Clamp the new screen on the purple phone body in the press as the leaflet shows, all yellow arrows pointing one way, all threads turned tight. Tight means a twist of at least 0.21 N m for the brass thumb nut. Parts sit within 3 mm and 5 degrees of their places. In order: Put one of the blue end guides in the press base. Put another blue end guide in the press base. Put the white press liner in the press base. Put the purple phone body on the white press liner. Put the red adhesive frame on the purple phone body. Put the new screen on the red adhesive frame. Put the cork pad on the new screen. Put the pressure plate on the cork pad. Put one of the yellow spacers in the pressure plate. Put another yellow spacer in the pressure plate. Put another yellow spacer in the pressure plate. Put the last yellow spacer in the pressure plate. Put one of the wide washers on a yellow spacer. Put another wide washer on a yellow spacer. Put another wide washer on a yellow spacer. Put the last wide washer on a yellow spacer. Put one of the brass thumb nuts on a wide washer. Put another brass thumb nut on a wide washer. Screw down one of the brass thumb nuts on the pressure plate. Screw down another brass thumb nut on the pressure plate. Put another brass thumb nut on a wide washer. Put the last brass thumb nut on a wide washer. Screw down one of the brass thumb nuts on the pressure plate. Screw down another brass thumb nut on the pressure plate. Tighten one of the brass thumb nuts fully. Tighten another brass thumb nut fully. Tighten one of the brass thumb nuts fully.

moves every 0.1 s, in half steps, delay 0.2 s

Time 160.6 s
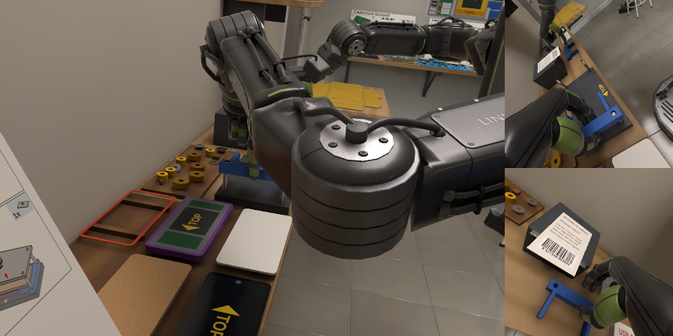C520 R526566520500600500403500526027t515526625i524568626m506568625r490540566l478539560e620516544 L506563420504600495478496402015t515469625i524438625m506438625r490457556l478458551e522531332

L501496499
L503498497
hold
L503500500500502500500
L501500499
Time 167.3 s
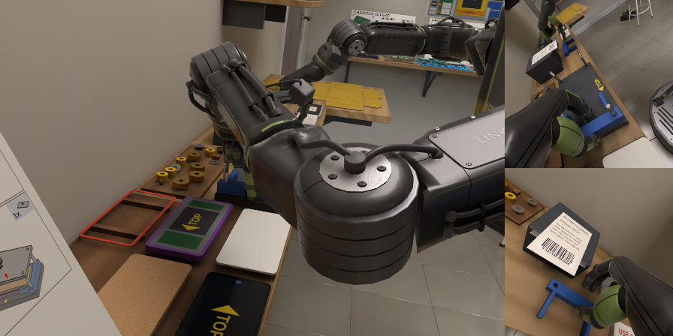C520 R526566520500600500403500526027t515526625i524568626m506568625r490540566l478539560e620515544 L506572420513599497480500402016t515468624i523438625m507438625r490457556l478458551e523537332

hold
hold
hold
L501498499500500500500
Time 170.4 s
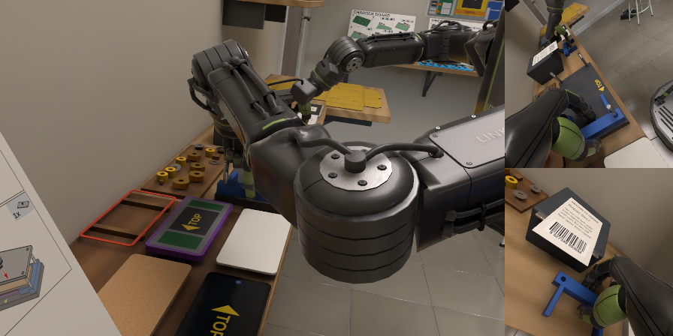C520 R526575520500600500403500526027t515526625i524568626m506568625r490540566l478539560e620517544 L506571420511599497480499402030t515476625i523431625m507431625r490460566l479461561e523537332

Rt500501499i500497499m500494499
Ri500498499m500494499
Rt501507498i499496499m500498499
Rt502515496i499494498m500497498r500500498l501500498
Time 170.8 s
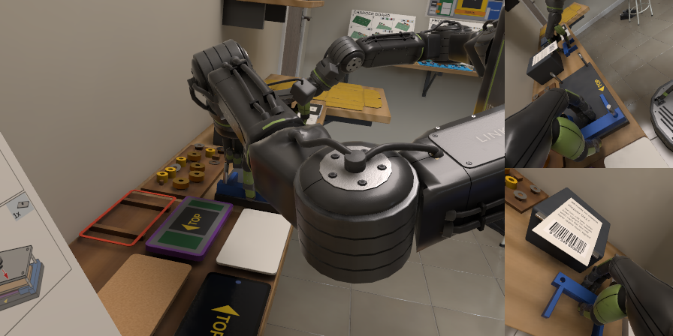C520 R526575520500600500403500526018t515530625i524563626m506563626r490540566l478539560e620517544 L506571420511599497480499402030t515476625i523431625m507431625r490460566l479461560e523537332

Rt502521494i498491497m500495497r500500497
Rt502520494i498490497m500492497l501500497
Rr500500497 Ll501500500
Rr500500497l501500497
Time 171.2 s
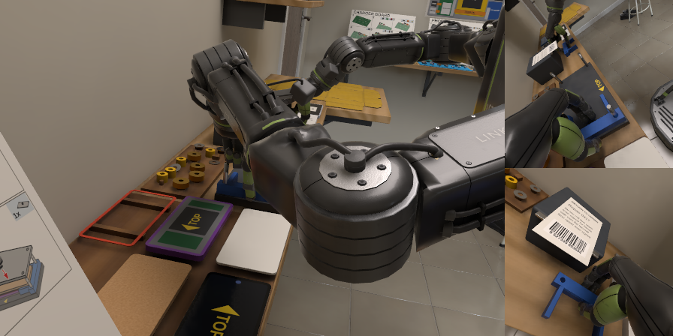C520 R526575520500600500403500526016t515531624i524562626m506563625r490540564l479539558e620517544 L506571420512599497480499402030t515476625i523431625m507431625r490460566l478461560e523537332

Rt502518494m499492496
Rr500500497l500500498 L501502496
Rl500500498
hold
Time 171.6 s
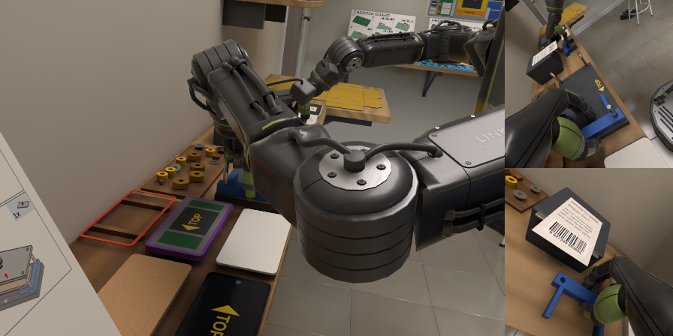C520 R526575520500600500403500526015t514532624i524562626m506562625r490540561l479539555e620517544 L506571420512599497479499402030t515476625i523431625m507431625r490460566l479461560e523537333

Rm500492497r500501497l500501498
R501496496
Ll499500500
hold
Rr500501499l500501499
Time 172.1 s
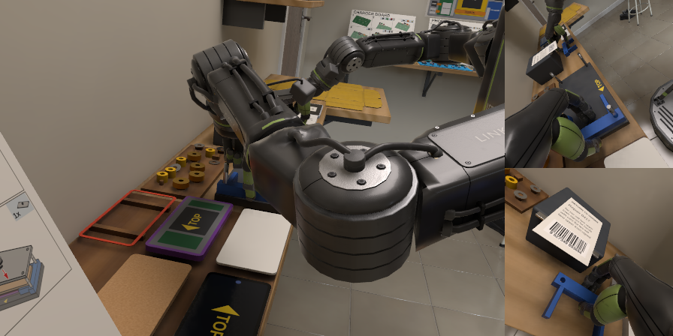C520 R526575520500600500403500526016t514532624i524562626m506563625r490541557l479540552e620517544 L506571420512599497479499402030t515476625i523431625m507431625r490460566l479461560e523537333

hold
R503488497 L501490493500494497500t500511500i500488500m500489500l500501500
R508470497r499502499 L503470486500486497500t500523500i500476500m500477500
R524446490500504500500 L504462470501464501500t500525500i500475500m500475500
R546428475500512500500 L505474452503436506500l501500500
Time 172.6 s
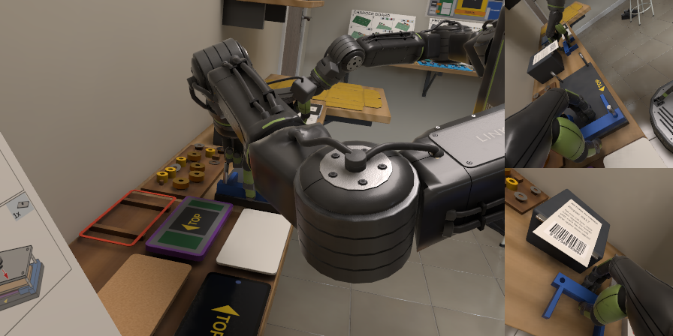C520 R526574520500600500403500526016t514532624i524562626m506563625r490542556l478541551e620517544 L506570419513599497482499402041t515481625i523425626m507425625r490460566l478461560e523536332

R549434450500528500500 L508488440502420507500
R528460422501552499500 L509494442502420507500
R506480414501564499500e373558499 L505496452500428506500
R495488431500554500500e375542491 L501498465500446503500
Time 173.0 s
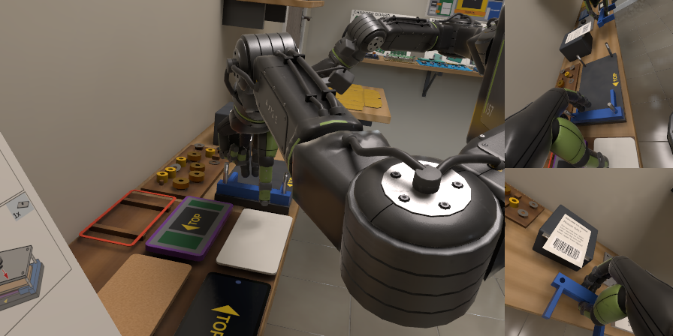C520 R535561512500600500409500541015t514532624i524562626m506563625r490543556l478541551e624513544 L507565409508600503530500405084t515503625i523404626m507404625r490460566l479461560e530533317

R494490452500540500500e398522482 L501496476499462501500
R497494458501532499500e411512483 L504496479499468501500
R498494459501530499500e415504479 L505496480499470501500
R498492456500528500500e419486474 L505498477499470501500
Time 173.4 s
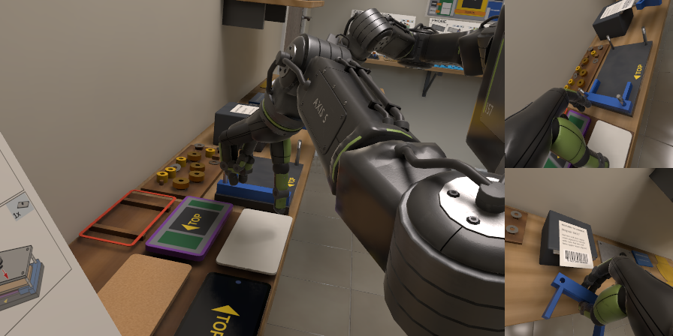C520 R534559499499600499430500571015t514532624i524562626m506563625r490543556l478541551e600522542 L507565403504600505563502422084t515503625i523404626m507404625r490460566l479461560e535532308

R494490455499530499500e420444473 L502496477497468503500
R485492449499538499500e405410458 L504498473497460503500e501500499
R474488444501548499500e396404438 L505494466497452503500e500500500
R469488440503552500500e400418422 L505496463497450503500e497502506
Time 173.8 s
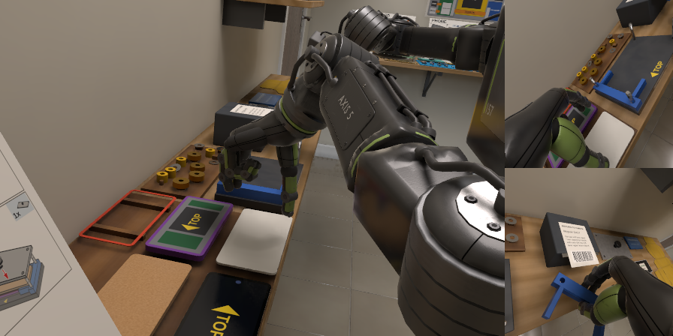C520 R533558489500600499448501585015t514532624i524562626m506563625r490543556l478541551e582517537 L507564398501600504580502440084t515503625i523404626m507404625r490460566l479461560e537532306

R461486428501562501500e401430404 L504502467494452503500e490506513
R448486416500572500500e402432380 L505512474496458501500e490510516
R445492422500566500500e423440384 L504512484497474500500
R452502443500548500500e452458409 L504504493499490501500
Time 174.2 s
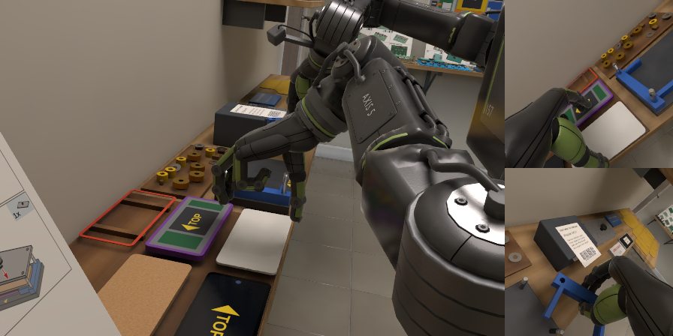C520 R524556475499600501489499599015t514532624i524562626m506563625r490543556l478541551e560499521 L508565390497600502596503472084t515503625i523404626m507404625r490460566l479461560e536532307

R470504471499528501500e475478445 L503498500499498501500
R489500492e493492482
hold
hold
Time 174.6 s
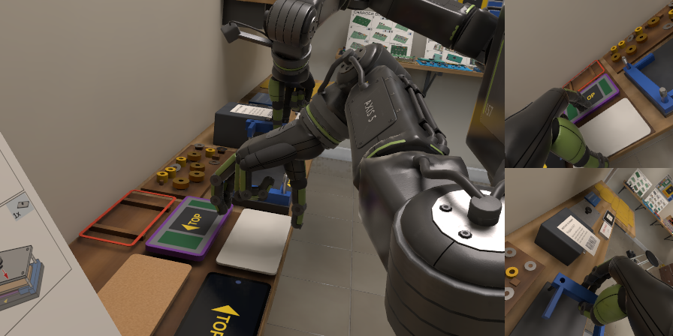C520 R515556465499600501520499598015t514532624i524562626m506563625r490543556l478541551e548489501 L508566388497600501598503480084t515503625i523404626m507404625r490460566l479461560e536534308

hold
hold
hold
R503500503
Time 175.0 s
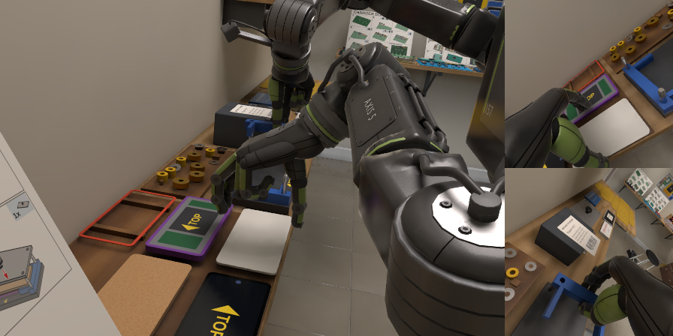C520 R515556465499600501520500598015t514532624i524562626m506563625r490543556l478541551e548489501 L508566389497600500598503480084t515503625i523404626m507404625r490460566l479461560e536533309

hold
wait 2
R501498501500502500500 L503498500
R503502500503504503500e498494493
R503508500504504504500e497488486
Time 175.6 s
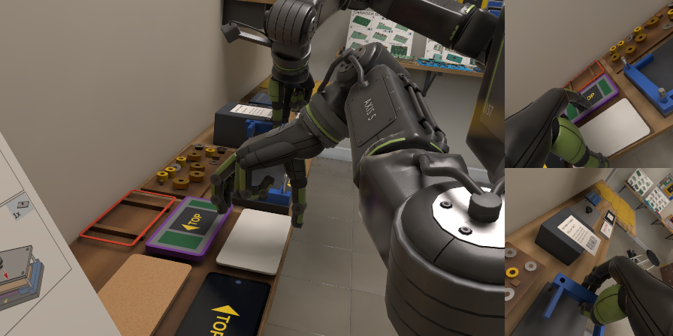C520 R515556465499600501520500598015t514532624i524562626m506563625r490543556l478541551e548489501 L508566389497600500598503480084t515503625i523404626m507404625r490460566l479461560e536533309

R503508500e498488487
R501508501501502501500e498490490
R501508501e498492490
R501508501e498492490
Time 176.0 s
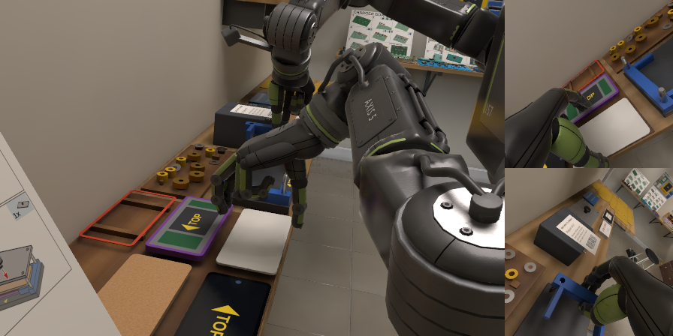C520 R515558465497600503522498598015t514532624i524562626m506563625r490543556l478541551e548487499 L508566389497600500598503480084t515503625i523404626m507404625r490460566l479461560e536534308

R501512501e498494490
R501498501e500504503
hold
hold
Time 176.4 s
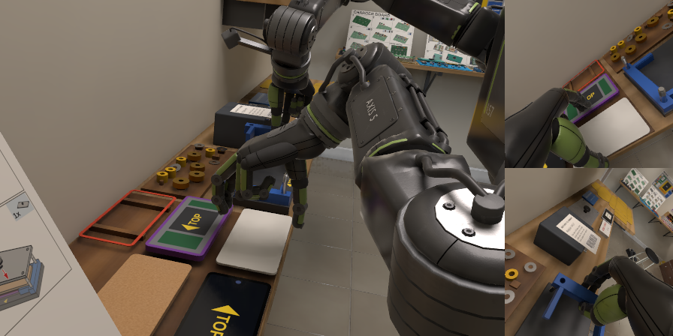C520 R515559465497600504523497597015t514532624i524561626m506562625r490543556l478541551e548485497 L508566388497600500598503480084t515503625i523404626m507404625r490460566l479461560e536534309

hold
hold
Rt504518494i499490497
R503498503
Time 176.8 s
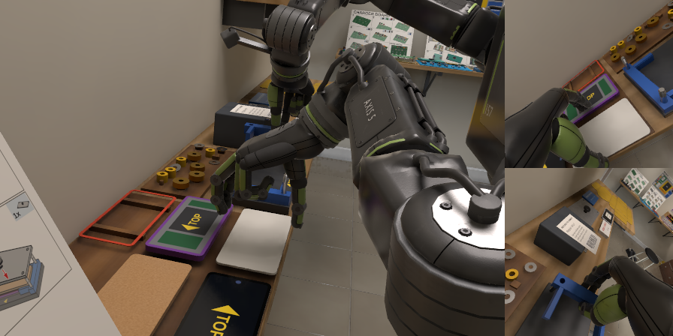C520 R515559465497600503523498597015t514532624i524562626m506562625r490543556l478541551e548486498 L508566389497600500598503480084t515503625i523404626m507404625r490460566l479461560e536534309

R503496503499500501500e503492500
R503496503e504486499
R503498500499498501500e504484496
Re503484491
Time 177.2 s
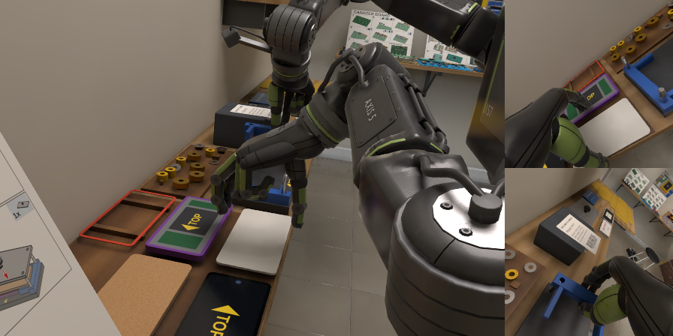C520 R515558465497600503523498597016t515532624i524562626m506562625r490543556l478541551e548485498 L508566389497600500598503480084t515503625i523404626m507404625r490460566l479461560e536534309

R503498503500502500500
Re503488494
R501500501e503484489
Re501486490
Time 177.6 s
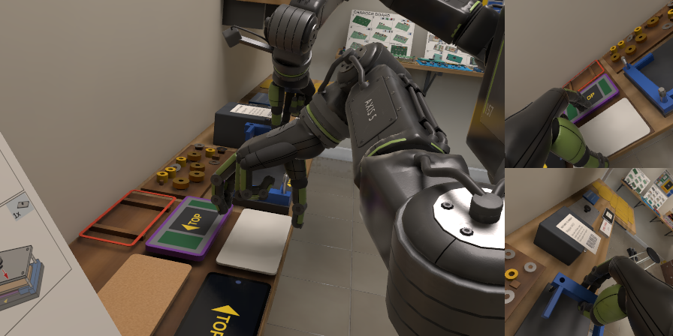C520 R515559466497600502523499597016t515532624i524562626m506562625r490543556l478541551e549482497 L508566389497600500598503480084t515503625i523404626m507404625r490460566l479461560e536533309

R501498499500498500500
R503498500
R503500503
R501500504499502501500
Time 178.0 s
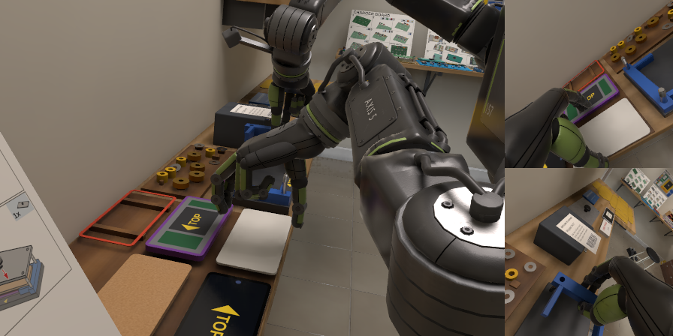C520 R515559465497600502522498597016t516532624i524562626m506562625r490543556l478541551e549480495 L508566389497600500598503480084t515503625i523404626m507404625r490460566l479461560e536533308

R500504503
R501508501
R501510501500500500500t501518494
R501512501
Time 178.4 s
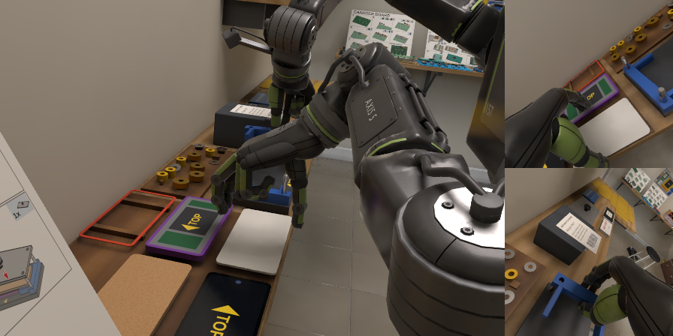C520 R515559466496600502523499597015t515532624i524562626m506562625r490543556l478541551e549480495 L508566389497600500598503480084t515503625i523404626m507404625r490460566l479461560e536533308

R501514501
R501498501
R501496501
hold
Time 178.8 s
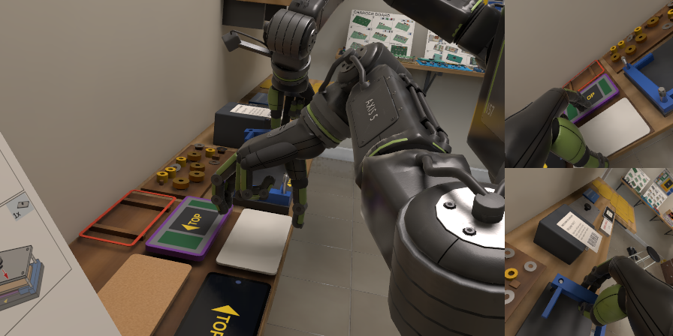C520 R515560466497600502523499597016t515531624i524562626m506562625r490543556l478541551e549481495 L508566389497600500598503480084t515503625i523404626m507404625r490460566l479461560e536533308

hold
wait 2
R501498501500498500500
R503500503500494500500
R503500503499492501500
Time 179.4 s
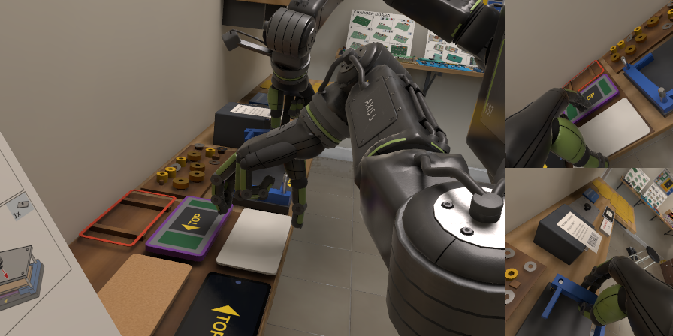C520 R515560466497600502523499597015t515531624i524561626m506562625r490543556l478541551e549481495 L508566389497600500598503480084t515503625i523404626m507404625r490460566l479461560e536533308

R501500501499496501500
R501500501500500500500m499494498
hold
R503502500
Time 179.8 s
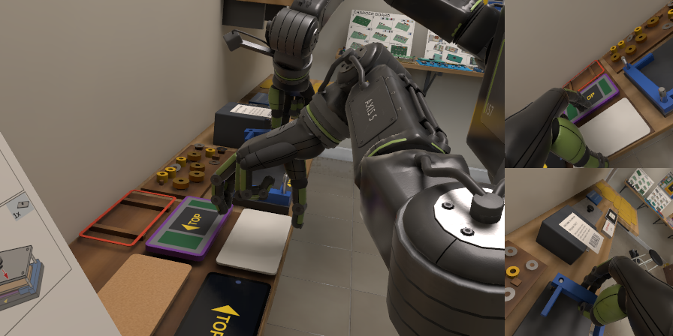C520 R515560466496600502520499598015t515531624i524562626m506561625r490543556l478541551e549481496 L508566389497600501598503480084t515503625i523404626m507404625r490460566l479461560e536533308

R501502501
R503504503499498501500
R503508503
R503512503
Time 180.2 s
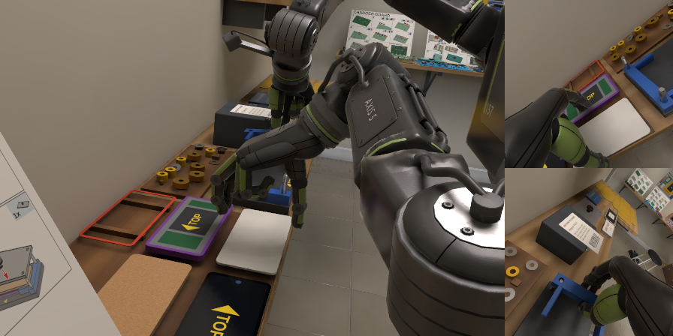C520 R515560466497600502520499598015t515531624i524561626m505561625r490543556l478541551e549481495 L508566389497600500598503480084t515503625i523404626m507404625r490460566l479461560e536533308

R501498501
Rm500495499
hold
hold
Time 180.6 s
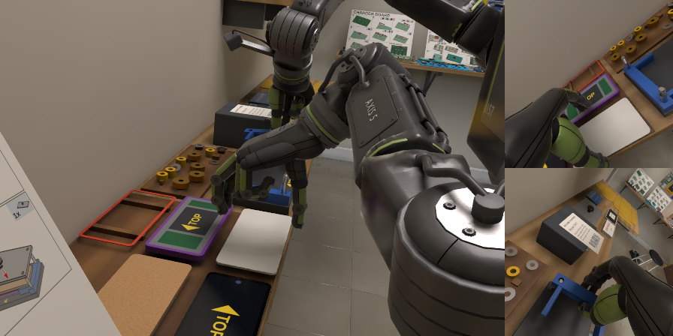C520 R515560466496600501519499598016t515531624i524562626m505562625r490543556l478541551e549481496 L508566389497600500598503480084t515503625i523404626m507404625r490460566l479461560e536533308

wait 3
R503500503500496500500
R501500501500492500500
hold
hold
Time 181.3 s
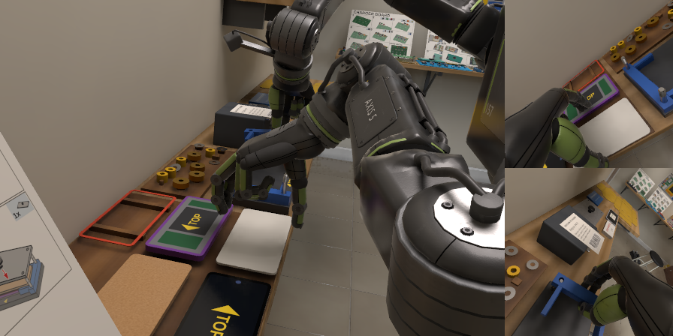C520 R515560466497600502518499598016t515531624i524562626m505561625r490543556l478541551e549481496 L508566389497600501598503480084t515503625i523404626m507404625r490460566l479461560e536533308

R501502501t499519494
R503502503
hold
R501502501
R501506501
R501510501
R501514501
R501498501
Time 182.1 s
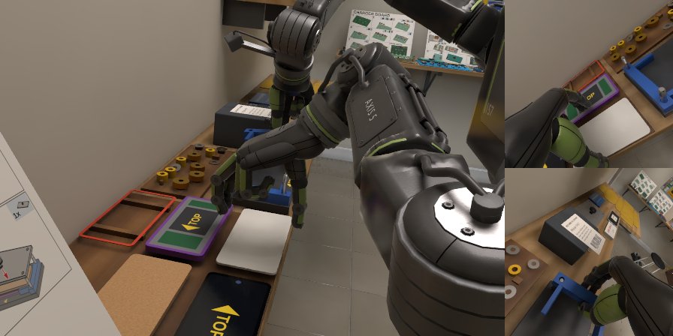C520 R515560466496600502516499599015t515531624i524562626m505561625r490543556l478541551e549481496 L508566389497600500598503480084t515503625i523404626m507404625r490460566l479461560e536533308

hold
hold
hold
hold
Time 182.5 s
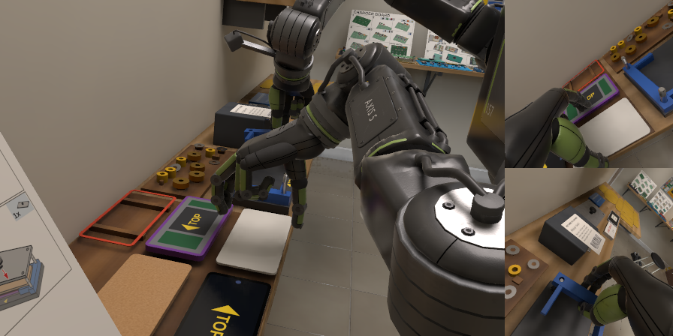C520 R515560466497600502516499599016t515531624i524562626m505561625r490543556l478541551e549481496 L508566389497600500598503480084t515503625i523404626m507404625r490460566l479461560e536533308

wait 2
R501500501
R501502501
hold
R501498501
R500498503
R500498503t498518494m500495498
R504496501
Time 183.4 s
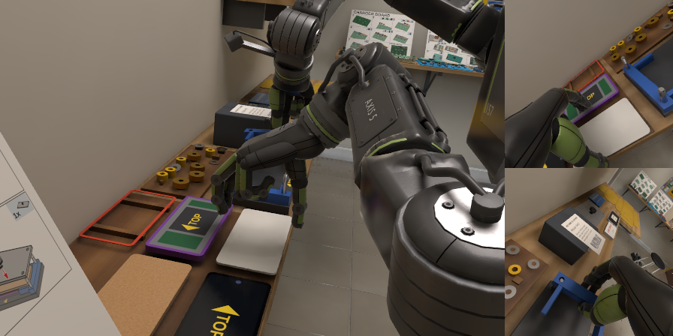C520 R515560466497600502516499599016t515531624i524562626m505561625r490543556l478541551e549481496 L508566389497600500598503480084t515503625i523404626m507404625r490460566l479461560e536533308

R503496500499498501500
R500498500
R500500500
R500502500
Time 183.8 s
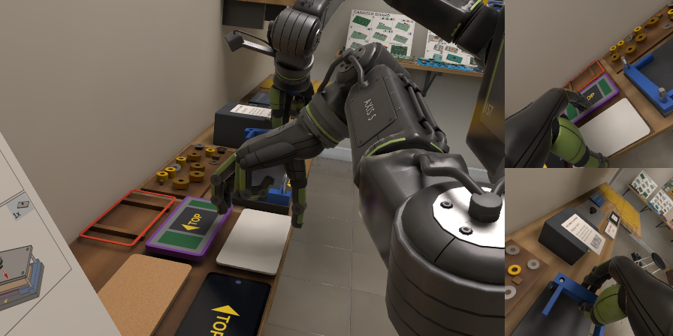C520 R515560466497600501516499599016t514532624i524562626m506562625r490543556l478541551e549481497 L508566389497600500598503480084t515503625i523404626m507404625r490460566l479461560e536533308

R501502501
R501502501
R501504501
hold
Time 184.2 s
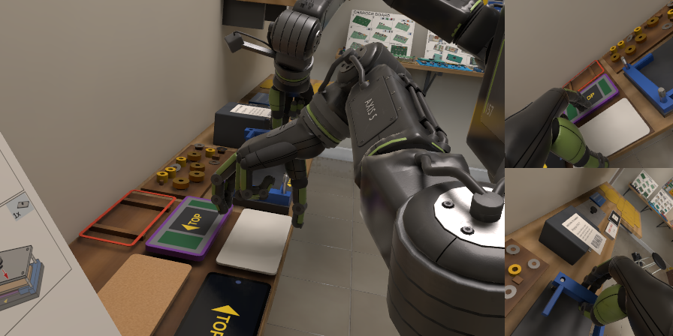C520 R515561466496600501516500599016t514532624i524562626m506562626r490543556l478541551e549481497 L508566389497600500598503480084t515503625i523404626m507404625r490460566l479461560e536533308

R503502500
R503502500499500501500
hold
R503500500499500501500
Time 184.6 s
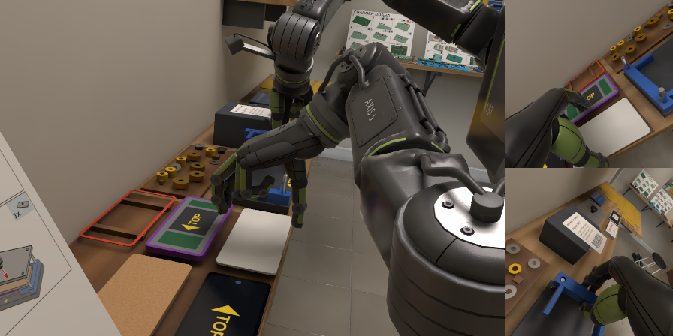C520 R515562466496600501516500599016t514532624i524562626m506562626r490543556l478541551e549482497 L508566389497600500598503480084t515503625i523404626m507404625r490460566l479461560e536533308

R503502500500500503500
hold
R501500501499498501500
R501500501
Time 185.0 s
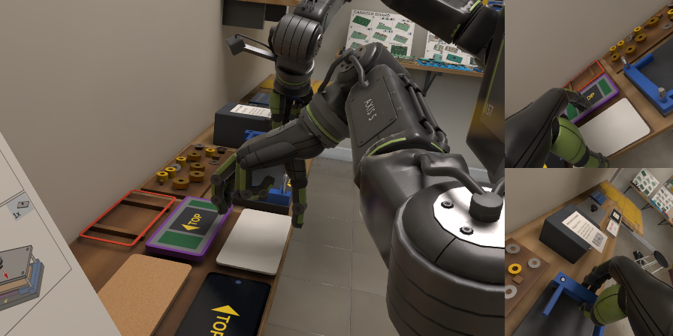C520 R515562466495600501517500599016t514532624i524562626m506562626r490543556l478541551e549482497 L508566389497600500598503480084t515503625i523404626m507404625r490460566l479461560e536533308

R503502500500500503500
R503502500500500503500
R501502501
R501504501499500501500t500517495i498488496
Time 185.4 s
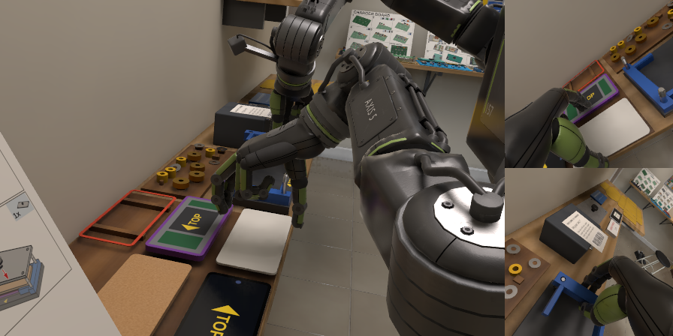C520 R515563466493600500516501599016t514532624i524562626m506562626r490543556l478541551e549482497 L508566389497600500598503480084t515503625i523404626m507404625r490460566l479461560e536533308

hold
R503502500499500501500
hold
R503502500500498503500
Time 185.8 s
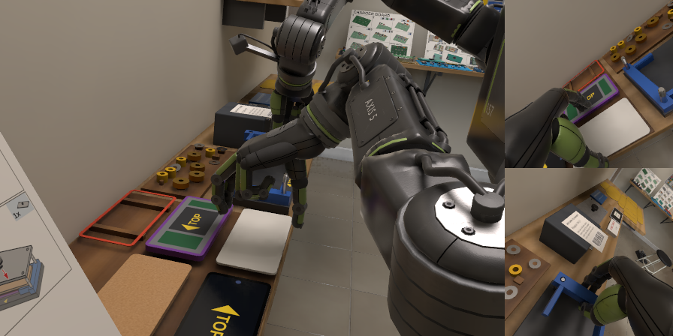C520 R515563466492600500517501599016t514532624i524562626m506562625r490543556l478541551e549482498 L508566389497600500598503480084t515503625i523404626m507404625r490460566l479461560e536533308

hold
hold
R501498501500500500500
hold
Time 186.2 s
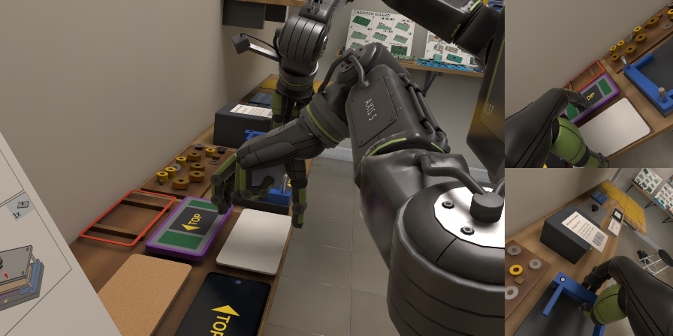C520 R515562466490600500516502599016t514531624i524562626m506562625r490543556l478541551e550482498 L508566389497600500598503480084t515503625i523404626m507404625r490460566l479461560e536533308

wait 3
R503498500500498497500
R501496499498496493500
R501496499498496493500
R503498500
R503500500
